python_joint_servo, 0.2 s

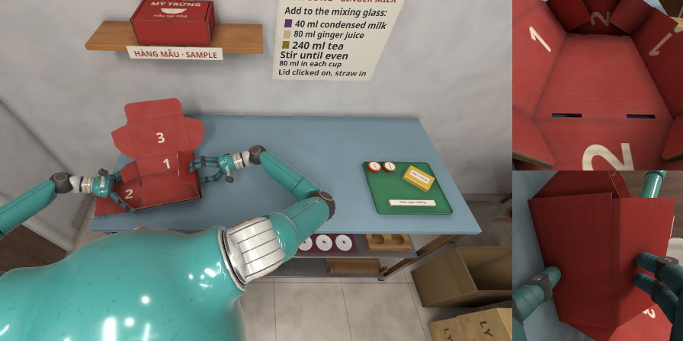R joints 39 56 -29 93 133 -58 -86, 465 -131 60, 4 96 -26, 1 26 97, 75, tips 0 -46 146, 12 46 147, -12 45 146. L joints 55 58 -51 89 136 -52 2, 477 92 25, -3 -92 -39, -100 4 1, 126, tips 0 98 129, 12 -99 131, -12 -81 142. Torso joints 438. Base. Camera -121 -193 833, 57 -16 -80, -24 -97 2
right.servo_j([0.679, 0.984, -0.504, 1.622, 2.318, -1.018, -1.495])
right.gripper.move(0.075)
right.move_thumb(0.000, -0.046, 0.146)
right.move_index(0.012, 0.046, 0.147)
right.move_middle(-0.012, 0.045, 0.146)
left.servo_j([0.957, 1.015, -0.892, 1.548, 2.376, -0.901, 0.035])
left.gripper.move(0.126)
left.move_thumb(0.000, 0.098, 0.129)
left.move_index(0.012, -0.099, 0.131)
left.move_middle(-0.012, -0.081, 0.142)
torso.move(0.438)
base.move(0.000, 0.000, 0.000)

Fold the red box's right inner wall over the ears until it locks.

right.servo_j([0.680, 0.980, -0.506, 1.622, 2.318, -1.015, -1.496])
right.gripper.move(0.072)
right.move_thumb(0.000, -0.045, 0.146)
right.move_index(0.012, 0.045, 0.146)
left.servo_j([0.965, 1.017, -0.903, 1.559, 2.367, -0.892, 0.057])
left.move_thumb(0.000, 0.095, 0.131)
left.move_index(0.012, -0.096, 0.133)
left.move_middle(-0.012, -0.078, 0.143)
